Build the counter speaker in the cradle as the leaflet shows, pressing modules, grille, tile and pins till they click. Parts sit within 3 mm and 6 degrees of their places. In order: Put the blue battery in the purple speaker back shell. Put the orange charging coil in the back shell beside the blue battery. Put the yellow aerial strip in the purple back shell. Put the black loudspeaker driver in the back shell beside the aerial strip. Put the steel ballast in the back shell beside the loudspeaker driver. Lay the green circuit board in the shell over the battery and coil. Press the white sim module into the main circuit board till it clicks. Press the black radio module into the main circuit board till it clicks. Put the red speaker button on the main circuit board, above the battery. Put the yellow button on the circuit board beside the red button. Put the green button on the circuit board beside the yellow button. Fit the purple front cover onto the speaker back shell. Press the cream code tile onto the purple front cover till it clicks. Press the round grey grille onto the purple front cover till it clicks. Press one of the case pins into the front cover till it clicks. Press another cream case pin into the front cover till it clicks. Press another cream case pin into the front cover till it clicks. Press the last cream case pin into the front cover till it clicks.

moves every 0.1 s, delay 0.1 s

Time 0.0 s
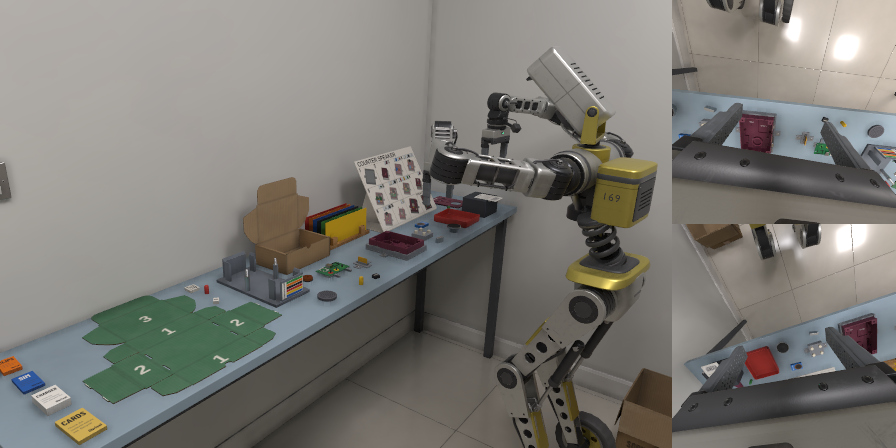C519 R637608728500600500429500430110e702565758 L580624670500600500429500429110e572579599

hold
R501500508501500501500
R503500520502500502500
R506500534503500503500
R507500545503500503500
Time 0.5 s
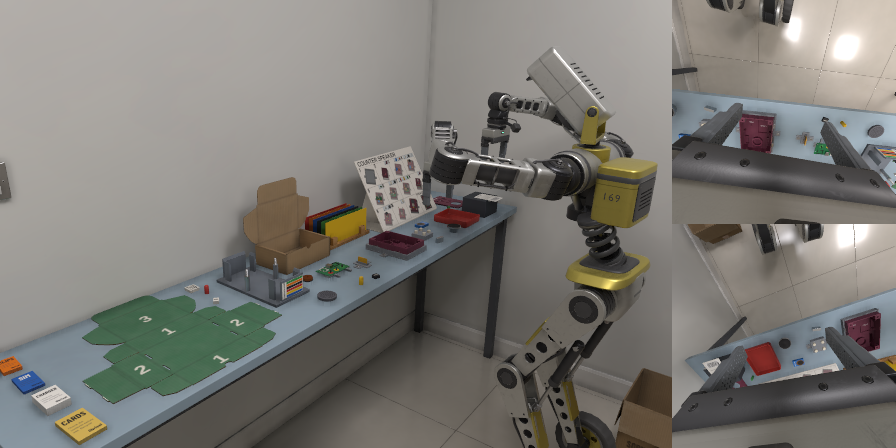C519 R639608739497600503429500429110e706566759 L580624670500600500429500429110e572579599

R508500550504500504500
R508500551505500504500
R508500551505500504500
R508500551505500504500e520505503
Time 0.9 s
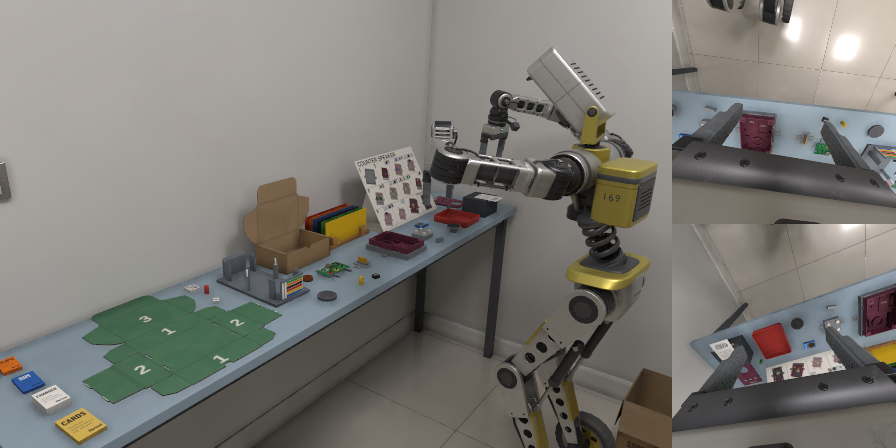C519 R641608758491599509429500429110e716570762 L580624670500600500429500429110e572579599

R508500552505500504500e518504502
R508499551504500505500e515505502
R508499551504500505500
R508499551505500504500
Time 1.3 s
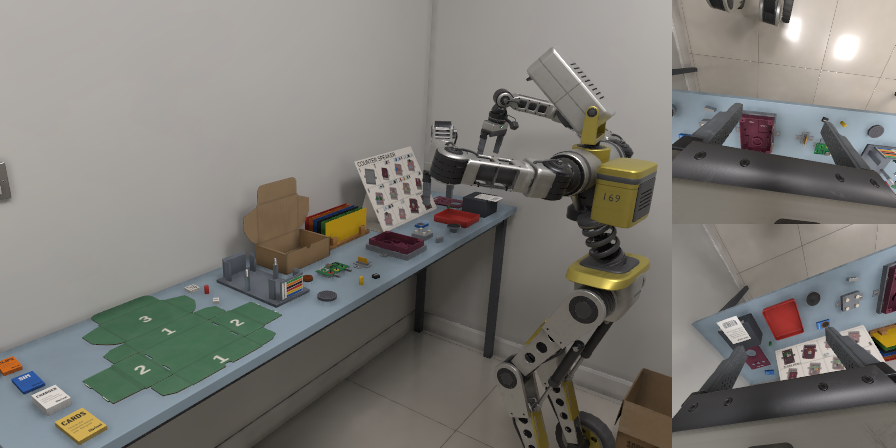C519 R645608781485598515429499429110e723572763 L580624670500600500429500429110e572579599

R508499551505500504500
R508500550505501504500
R507500544504501504500
R505500534504500503500
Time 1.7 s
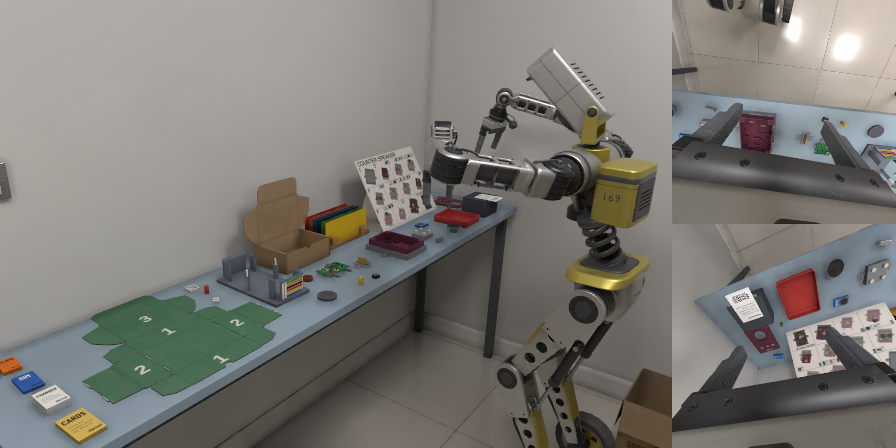C519 R648608804478595521429500430110e724575764 L580624670500600500429500429110e572579599

R503499520
R501499508501500501500
hold
hold
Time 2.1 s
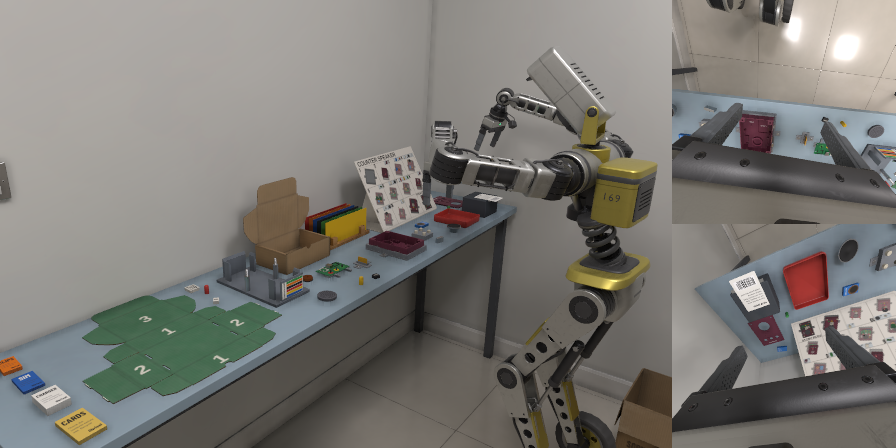C519 R649608807477595523429500429110e724575764 L580624670500600500429500429110e572579599

hold
B503500501
B512500503
B525500506
B537500508
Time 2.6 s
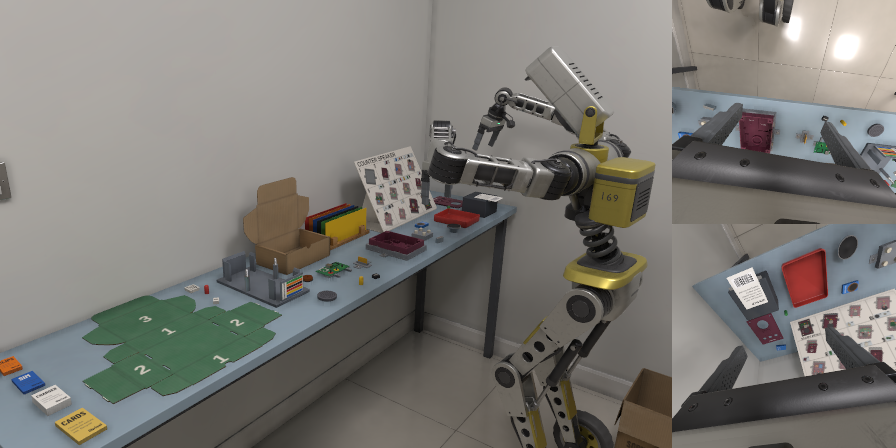C519 R644607810477595523430500429110e719575768 L576623672500600500430500429110e569579601

B547501511
B555501513
B560501514
B563501515
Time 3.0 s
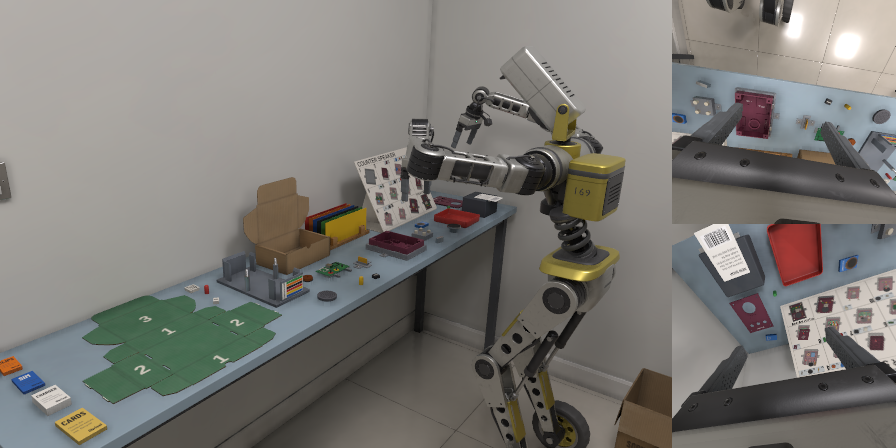C519 R618608826476595521433500426110e698575785 L556624686500600500433500426110e554579613

B565501516
B563501515
B559500514
B553500513
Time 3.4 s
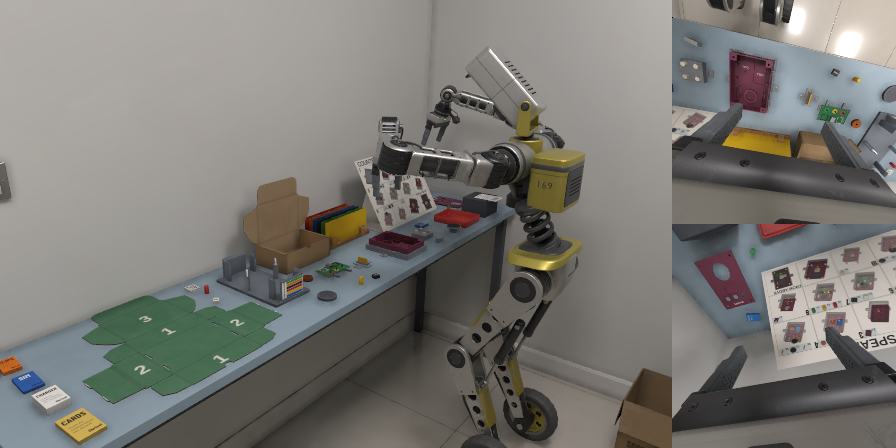C519 R593608840475595520436500423110e672575804 L537624697500600500436500423110e536579626

B545500511
B534501508
B523501505
B511500503
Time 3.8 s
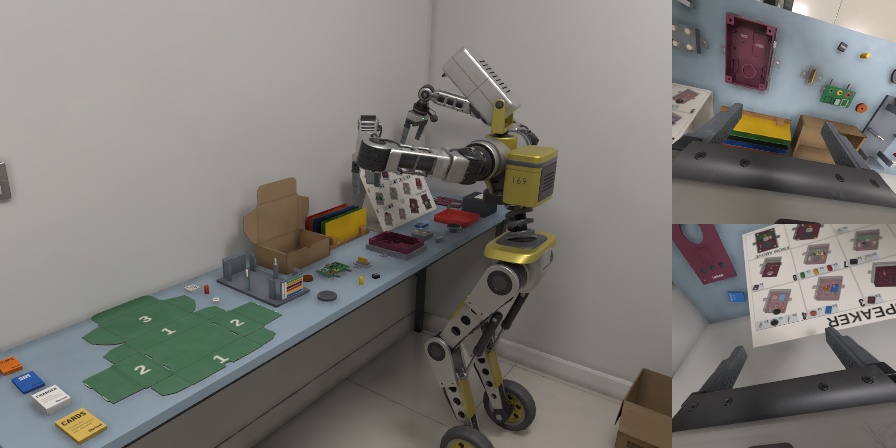C519 R576608849475595520438500422110e656575815 L524624704500600500438500422110e525579633

hold
hold
hold
hold
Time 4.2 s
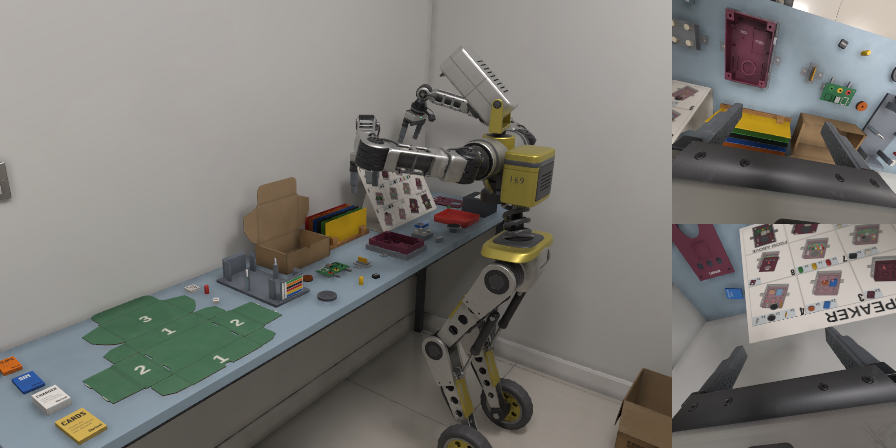C519 R576608849475595520438500421110e655575815 L524624704500600500438500421110e524579633

hold
hold
R503504511500515500494
R506508523499531499487
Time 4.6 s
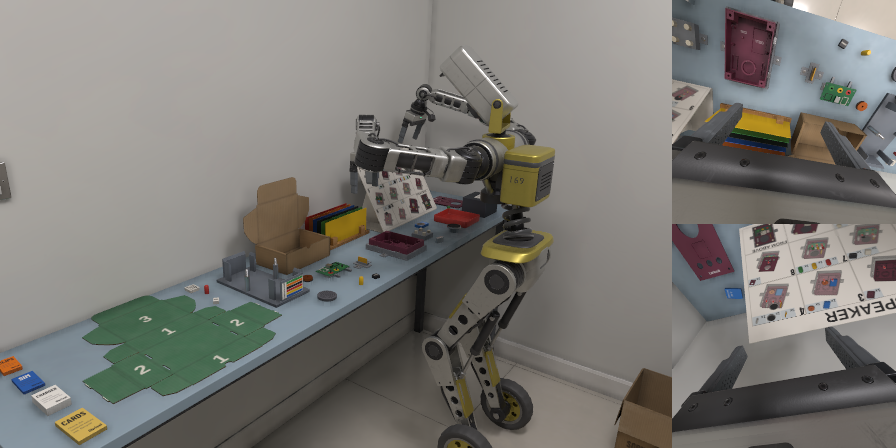C519 R576608851476595522432500427104e655575815 L524624704500600500438500421110e524579633

R508511528499538499500
R509511527499540499492
R512513526499542499500
R514514523499542500491
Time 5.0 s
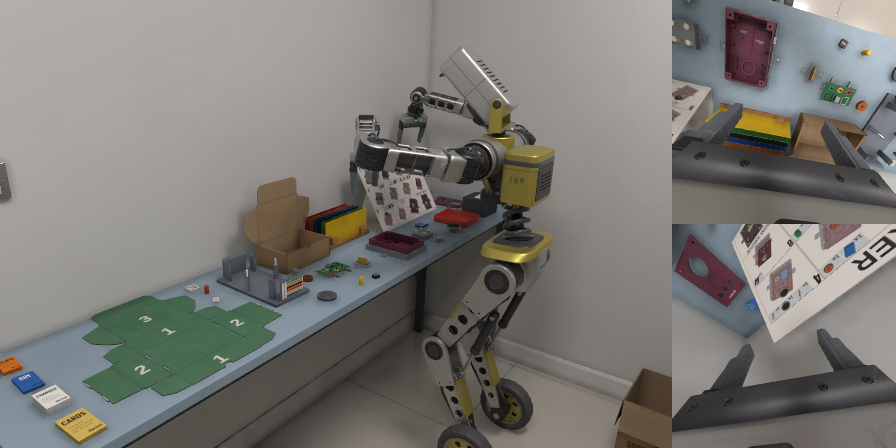C519 R580613862494596529402500479089e646575814 L524624704500600500438500421110e524579633

R516516520498541500500
R518518516497541500495
R519521511496541502500
R520523505495540503500
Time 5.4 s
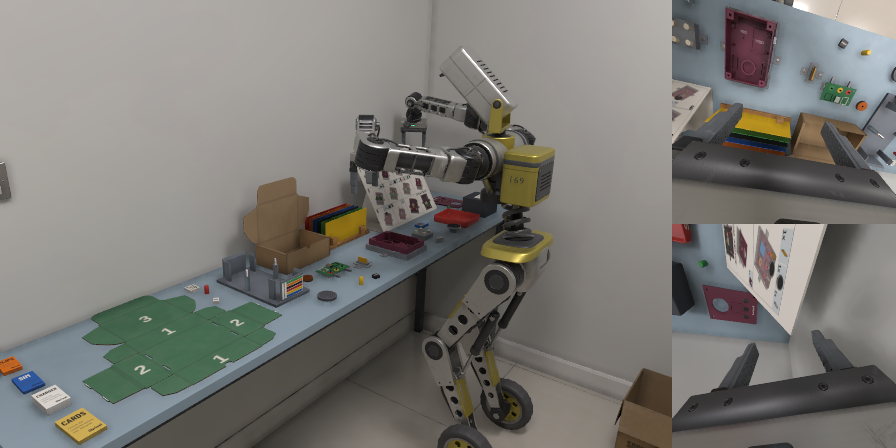C519 R588621870510597523408500540075e638579812 L524624704500600500438500421110e524579633

R521525501493539505500
R520526498493539507497
R517526498493538509500
R513525500494537510500
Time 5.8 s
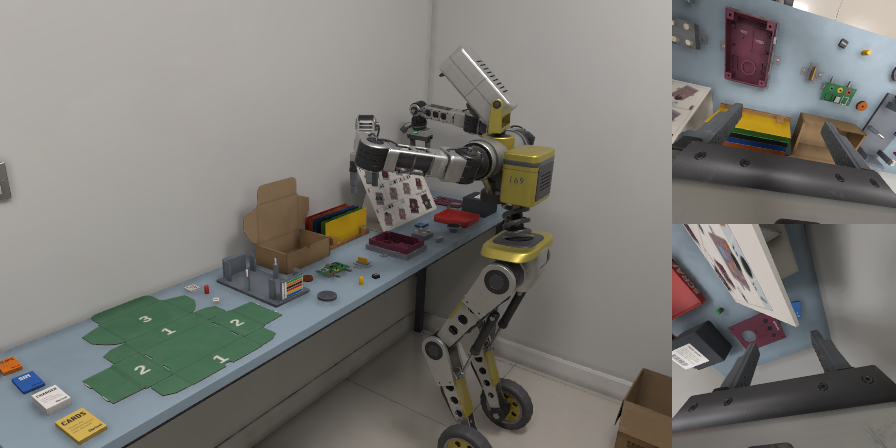C519 R596633869509599506446500584072e641584813 L524624704500600500438500421110e524579633

R508523503495537511500
R504522506496537513500
R501522509499537513500
R500521512501537513500
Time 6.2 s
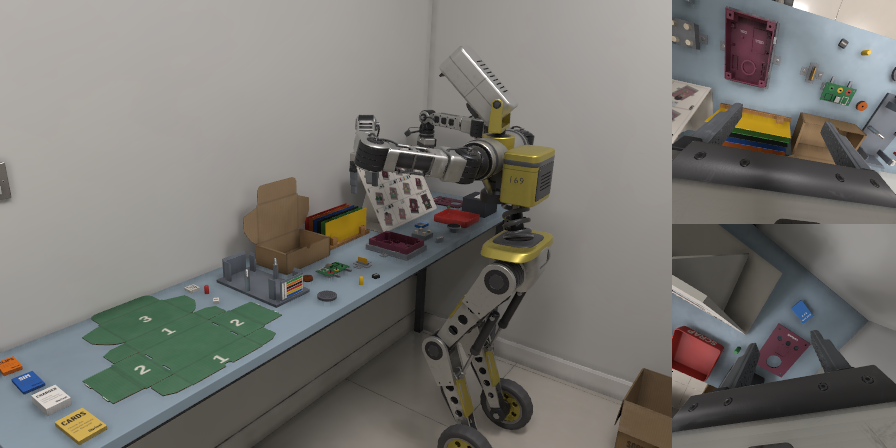C519 R599643872492600500499500600072e649590816 L524624704500600500438500421110e524579633

R499520514502538512500
R498521516503538511500
R497524517505538510500
R498529518506538509500
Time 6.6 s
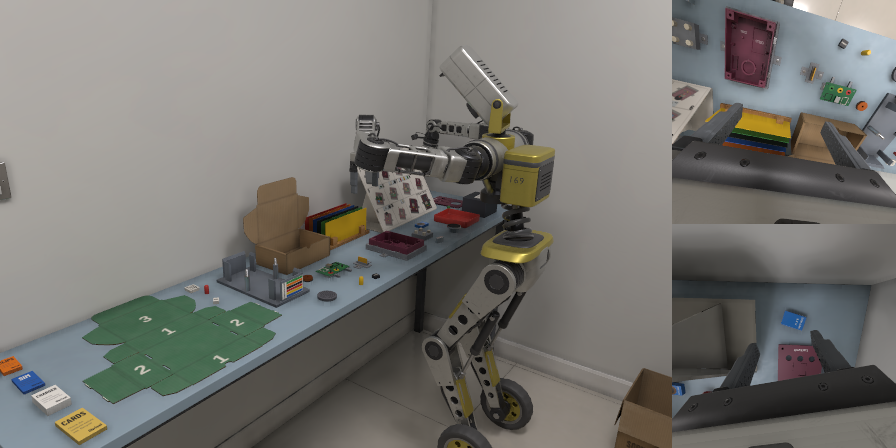C519 R598652879479597514553500585072e657596817 L524624704500600500438500421110e524579633

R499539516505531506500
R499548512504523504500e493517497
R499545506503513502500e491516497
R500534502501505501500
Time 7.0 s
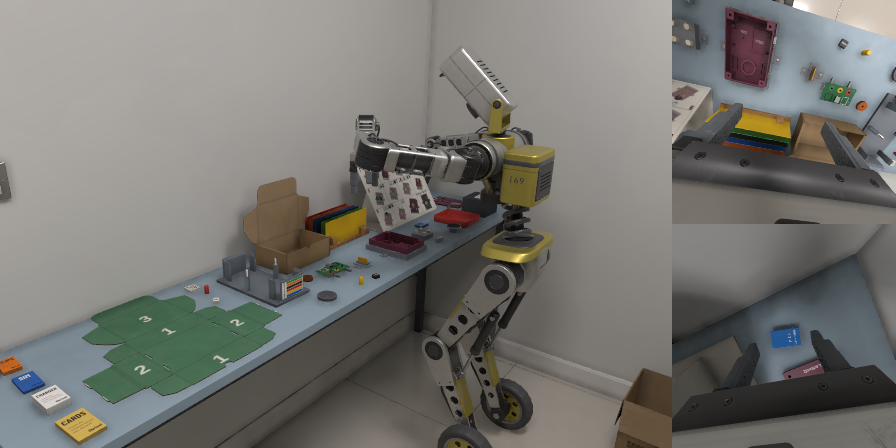C519 R597672884480594527580500560072e655603816 L524624704500600500438500421110e524579633

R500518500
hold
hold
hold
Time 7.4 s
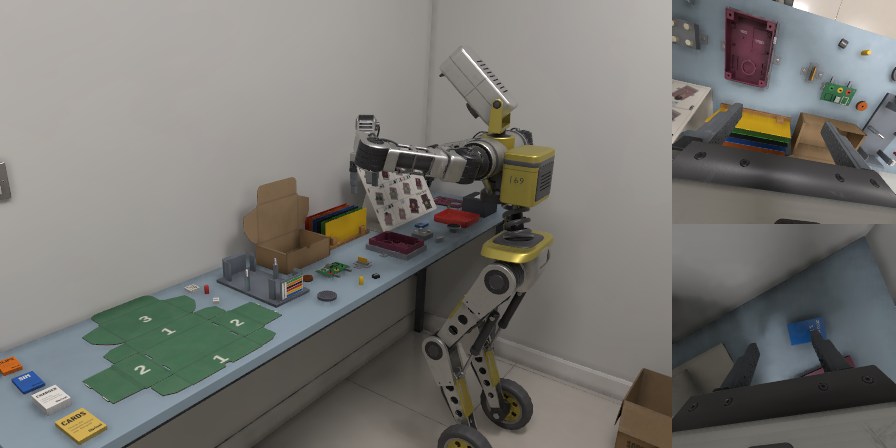C519 R597675884479594527580500560072e654605816 L524624704500600500438500421110e524579633

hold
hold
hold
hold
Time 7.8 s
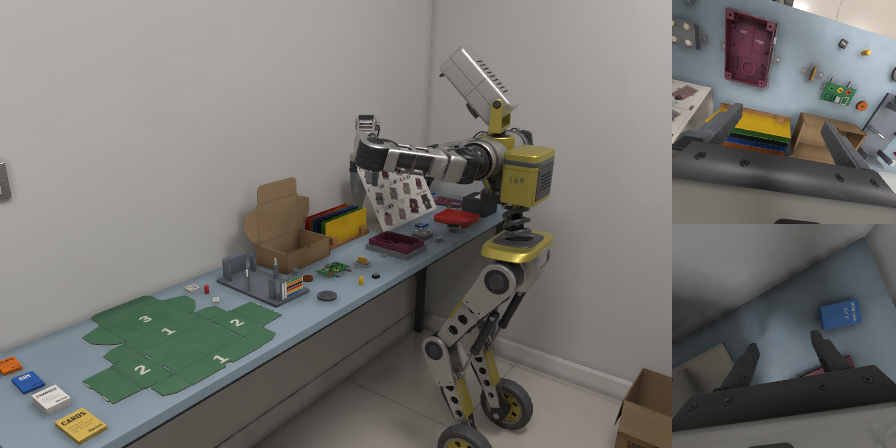C519 R597675884480594527580500560072e654605816 L524624704500600500438500421110e524579633

R508497511505500504500
R515493522511500508500
R523489530516500511500
R525488534518500513500
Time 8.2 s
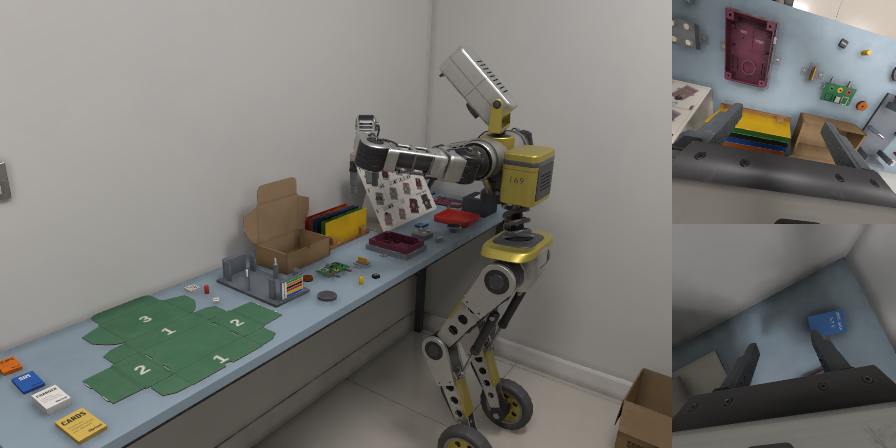C519 R603672892470587540580499560072e663605816 L524624704500600500438500421110e524579633

R523490532517500513500
R518496525513500510500
R511507515508500506500
R505516507
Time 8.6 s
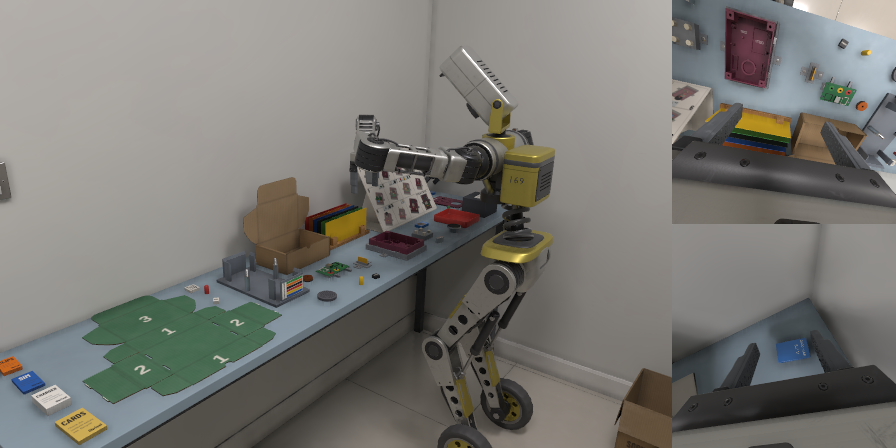C519 R611671903458572556580500560072e671608815 L524624704500600500438500421110e524579633

R501513501501500501500
hold
hold
R500500500
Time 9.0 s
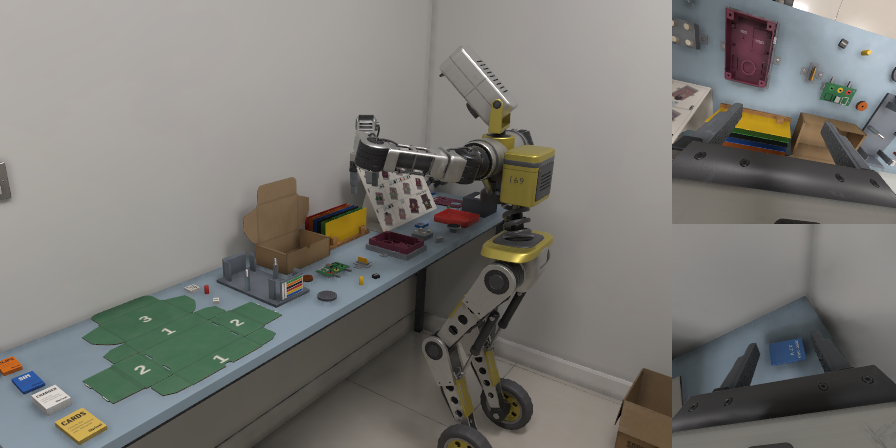C519 R611674903458571556580500560072e670610815 L524624704500600500438500421110e524579633

R500501500
R499504500
R499507500
R499510500
R499512500
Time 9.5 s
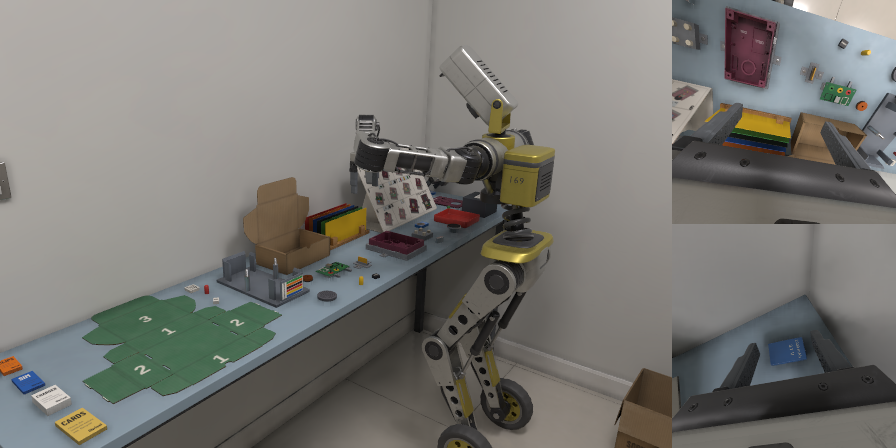C519 R611676903458571556580500560072e669611815 L524624704500600500438500421110e524579633

R499510500500500499500
R500507499
hold
R500501500
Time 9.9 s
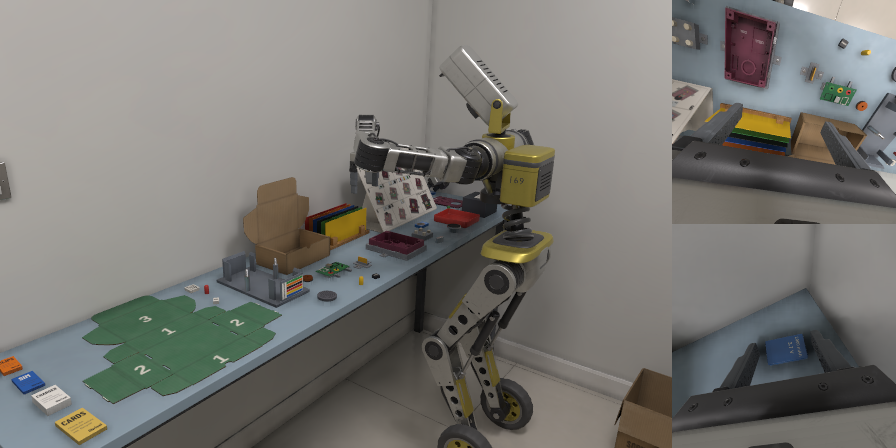C519 R611680903458571556580499560072e667613814 L524624704500600500438500421110e524579633

hold
R500500500500500500460
R500500500500500500460
R501500500500500500460
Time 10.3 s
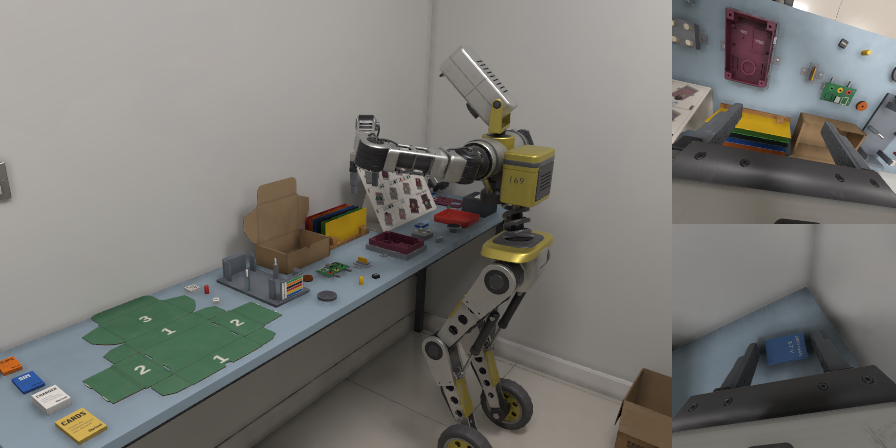C519 R611680903458571556580499560053e667613814 L524624704500600500438500421110e524579633

R500500500500500500490
R500500500500500500490
R500500500500500500490
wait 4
R500485500
R499469498500499500500
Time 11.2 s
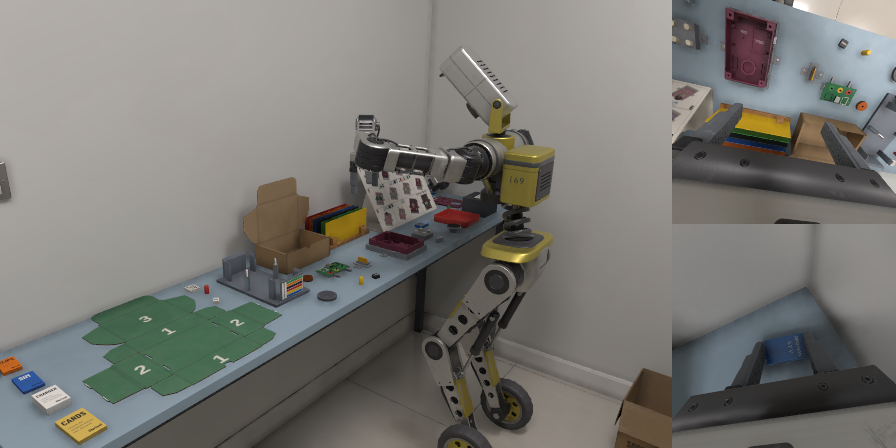C519 R611680903458571556580499560053e668612815 L524624704500600500438500421110e524579633

R498457488499495500500
R496455477499489500500
R495462463499481499500
R493472451499475499500
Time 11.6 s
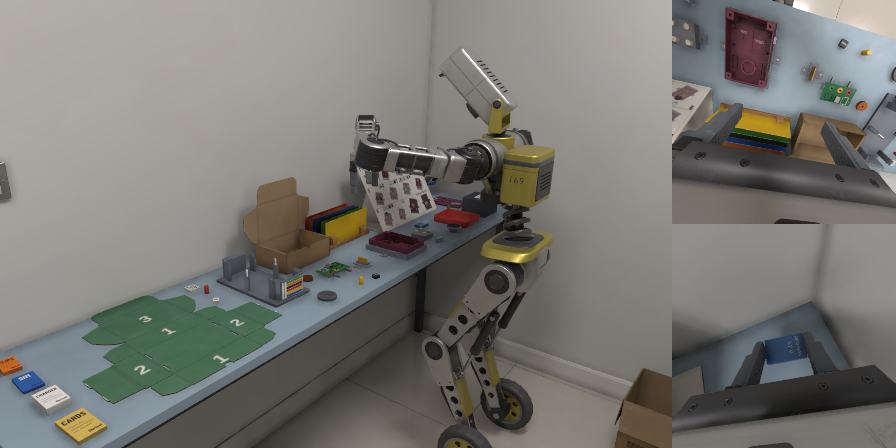C519 R609660894451572549570499572053e682602814 L524624704500600500438500421110e524579633

R492478444498472499500
R491481441498470499500
R491484440499469499500
R492486440499468499500
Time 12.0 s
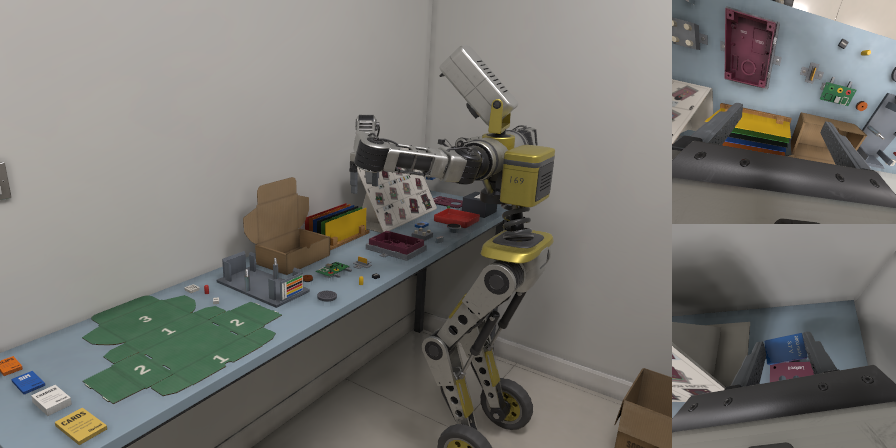C519 R606652869437574523534499594053e695597810 L524624704500600500438500421110e524579633

R492488440499467500500
R491489439499467500500
R489491438499467500500
R489493438499466500500
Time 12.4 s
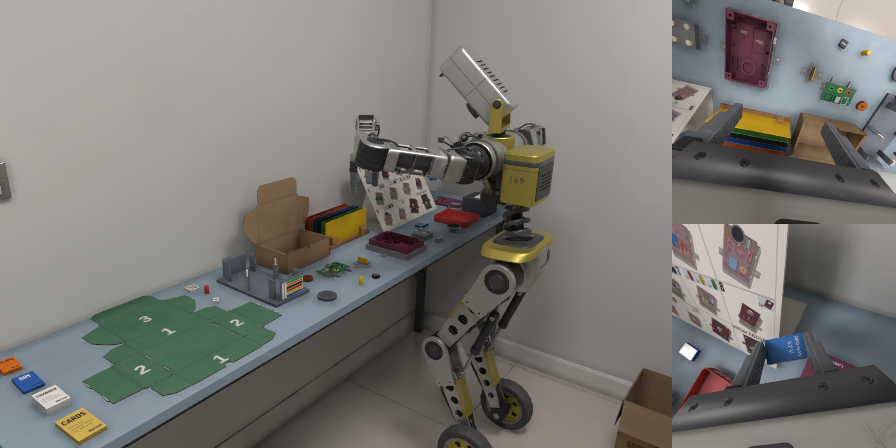C519 R603647843434575491487500599053e699596808 L524624704500600500438500421110e524579633

R489495439499466501500
R489496439499467502500e490501506
R489497439499468502500e486501507
R490497440499468501500
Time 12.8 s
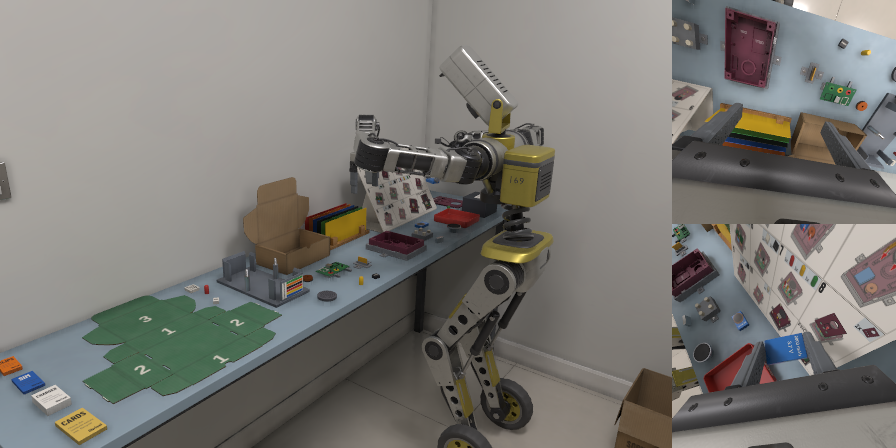C519 R599645820443574464446500584053e695596810 L524624704500600500438500421110e524579633

R491498441498469501500
R492497444498471501500
R494501454498476501500
R496505467499483501500
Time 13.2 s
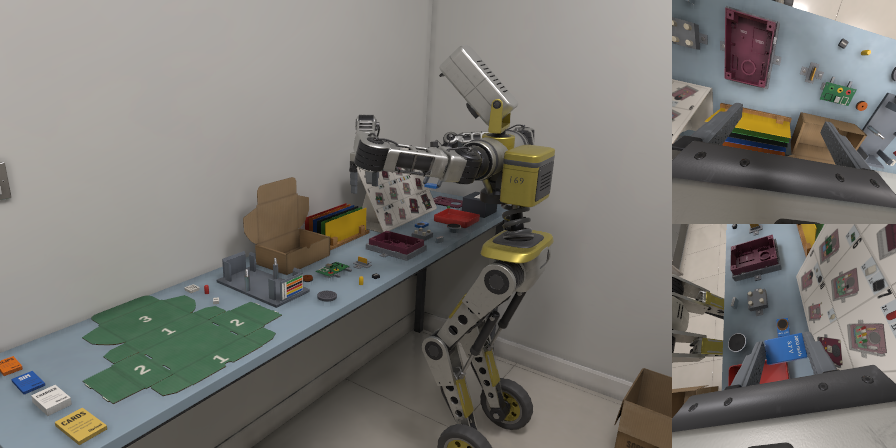C519 R596644795464572441415500552053e685599814 L524624704500600500438500421110e524579633

R498504483499491500500
hold
R500500500
hold
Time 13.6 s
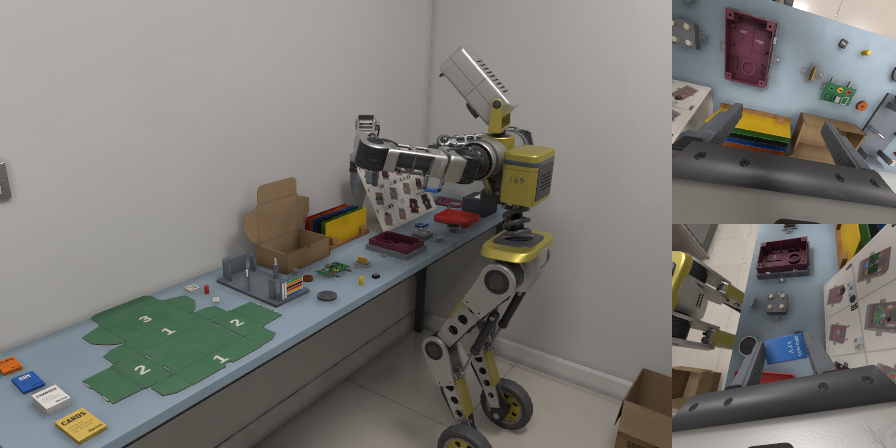C519 R595646789471571436409501542053e682601814 L524624704500600500438500421110e524579633

hold
B499500496
B499500488
B499500479
R501500501 L500500501 B499500471
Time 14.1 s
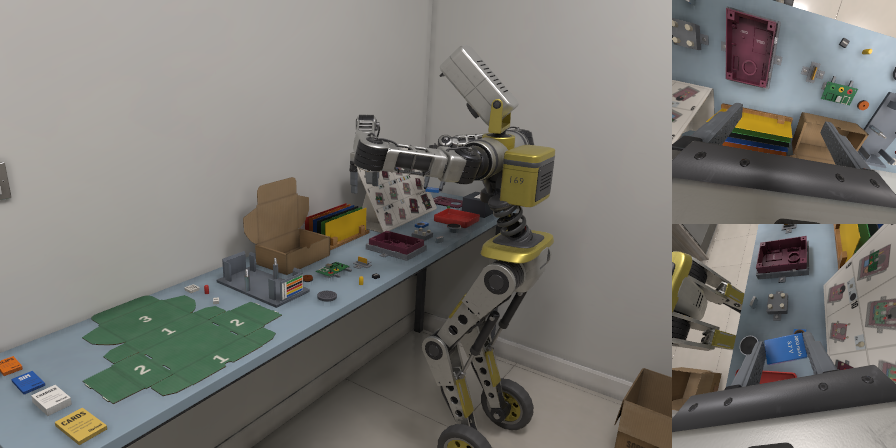C519 R598646789469571437410501544053e687601813 L524624707500600500436500423110e523579636

B499500463
B498500455
B498500448
B497500442
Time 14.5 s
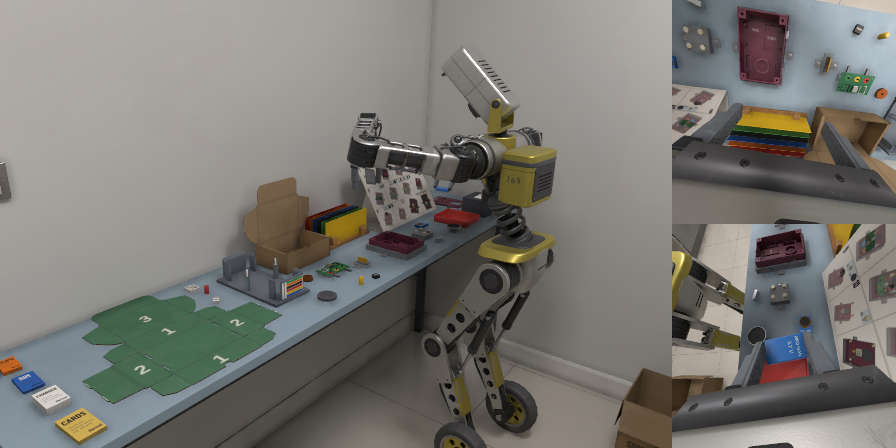C519 R610646793462571441416501555053e703601805 L527624720500600500427500431110e517579652

L501500501 B497500436
R501500500 B497500431
B497501427
B497501423
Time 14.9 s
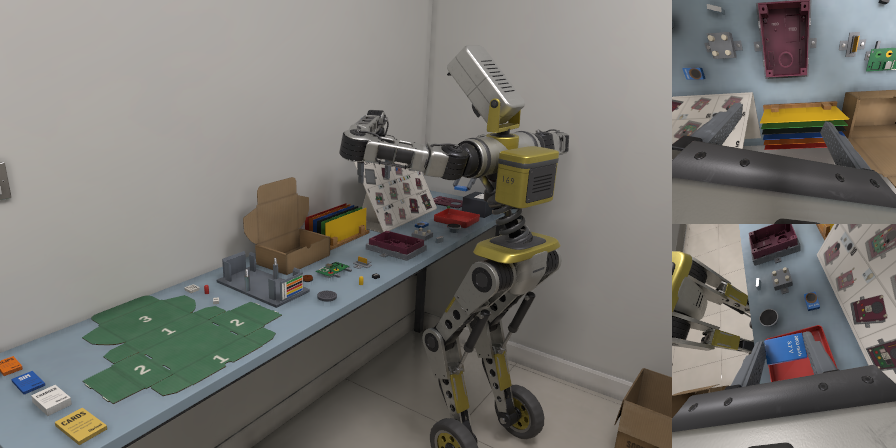C519 R632646796451571450429501570053e726600788 L536624741500600500415500447110e512579677

B497500420
B497500419
B497500418
B496500418
